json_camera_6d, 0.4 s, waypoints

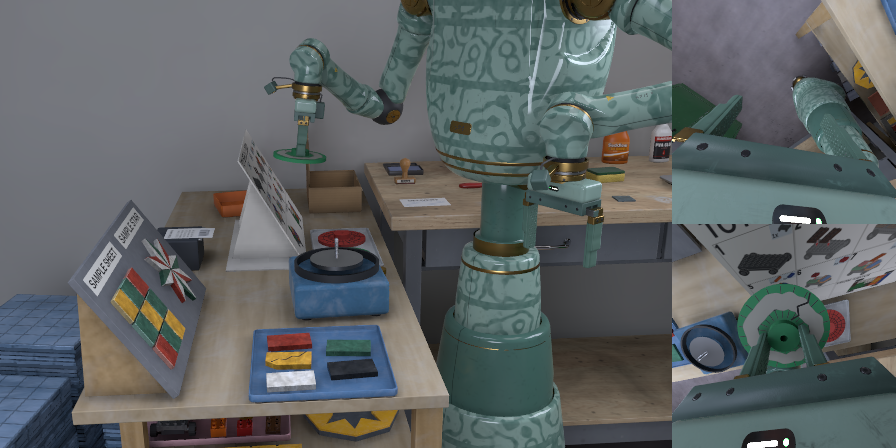R -82 -176 1769, -11 95 28, -5 -29 96, 40. L 362 42 1227, 1 96 29, -58 -23 78, 110. Base. Camera 622, -1 -96 -29
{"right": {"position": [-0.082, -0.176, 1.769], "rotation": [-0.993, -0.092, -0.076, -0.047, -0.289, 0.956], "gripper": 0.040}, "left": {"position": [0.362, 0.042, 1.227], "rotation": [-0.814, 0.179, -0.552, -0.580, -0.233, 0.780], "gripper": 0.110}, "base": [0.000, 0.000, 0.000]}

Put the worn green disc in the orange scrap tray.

{"right": {"position": [-0.132, -0.244, 1.879], "rotation": [-0.918, -0.234, 0.319, 0.374, -0.251, 0.893], "gripper": 0.000}, "left": {"position": [0.363, 0.042, 1.226], "rotation": [-0.814, 0.178, -0.552, -0.580, -0.232, 0.781], "gripper": 0.110}, "base": [0.000, 0.000, 0.000]}
